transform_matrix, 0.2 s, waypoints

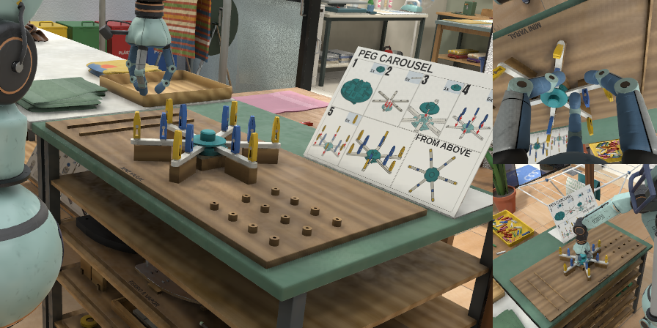R 394 236 1009, 0 1 -100, 75 66 1, 31, tips 0 -24 146, 21 12 147, -21 12 147. Base. Camera -295 -907 1302, 62 71 -32, 77 -63 8
matrix: -0.665 0.747 0.004 0.394 0.747 0.665 0.006 0.236 0.002 0.007 -1.000 1.009; gripper: 0.031; thumb: 0.000 -0.024 0.146; index: 0.021 0.012 0.147; middle: -0.021 0.012 0.147
base: 0.000 0.000 0.000

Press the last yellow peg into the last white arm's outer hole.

matrix: -0.441 0.897 0.005 0.429 0.897 0.441 0.004 0.258 0.002 0.007 -1.000 1.009; gripper: 0.032; thumb: 0.000 -0.023 0.146; middle: -0.020 0.012 0.147
